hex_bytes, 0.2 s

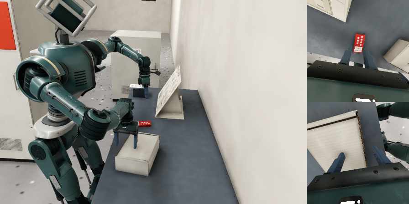R -106 666 998, 0 100 -1, -98 1 22, 81. L -20 570 1393, 10 99 -10, 10 -11 -99, 34. Base. Camera 753, 2 40 92, 100 -4 0

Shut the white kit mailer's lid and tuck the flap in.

8008027E480080080044D87656076C794884632B0A800800800
